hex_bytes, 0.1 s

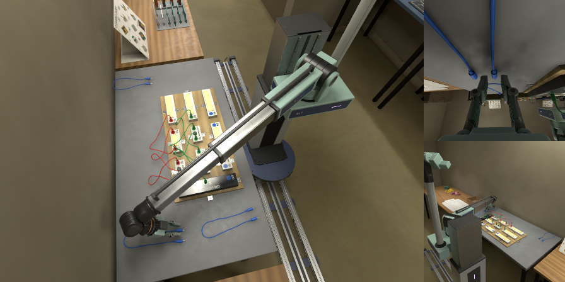R -152 1064 191, 63 77 5, -8 0 100, 27. Base. Camera 1096, 0 86 52, 100 0 0

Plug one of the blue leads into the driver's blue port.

80B7FE80E8067F37F9B84800800800
